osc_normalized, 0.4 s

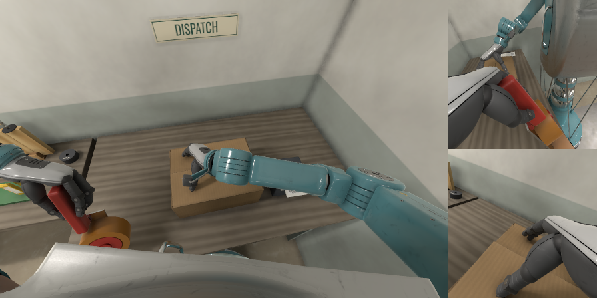R 365 133 135, -11 43 -90, 93 36 5, 96, tips 16 -12 123, 21 106 124, 4 107 125. L 200 342 221, -49 -23 -84, -41 91 0, 17, tips 15 -30 124, 24 -62 126, 7 -61 125. Base. Head 5 54. Camera 117 6 605, 58 5 -81, 8 -100 0

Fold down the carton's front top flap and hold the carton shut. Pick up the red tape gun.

[-0.001, 0.001, -0.016, 0.005, -0.038, 0.011, -0.84, -0.007, 0.000, 0.000, 0.000, 0.000, 0.000, 0.000, -0.006, 0.002, 0.159, -0.005, 0.138, 0.033, -0.273, -0.093, 0.97, 0.010, -0.049, -0.025, -0.005, 0.021, -0.010, -0.003, 0.020, -0.012, 0.000, 0.000, 0.000, 0.000, 0.000]
